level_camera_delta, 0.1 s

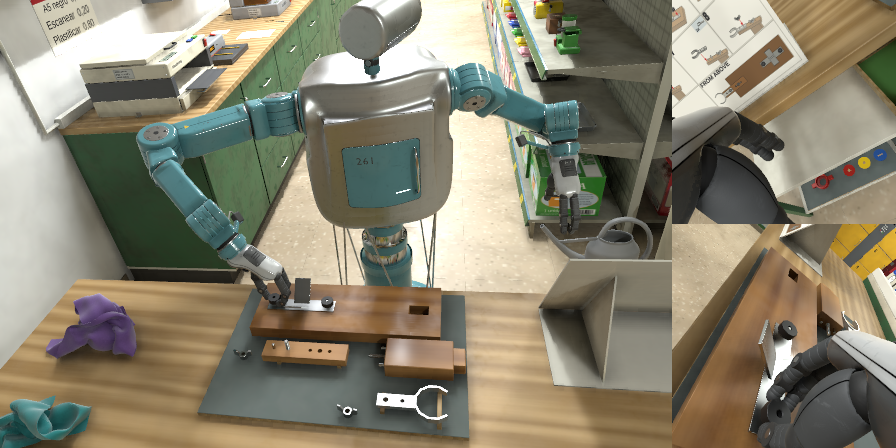R -237 749 803, -1 100 0, 90 1 -44, 18, tips 15 31 124, 24 64 125, 6 65 126. L 433 730 978, -1 99 13, -4 -13 99, 96, tips 15 12 123, 21 -106 124, 4 -106 125. Base. Camera 812, -8 58 81, 99 13 0

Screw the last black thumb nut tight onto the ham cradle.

R500501501500539500485t500515495i498494498m500489496 L500500500 B500500500
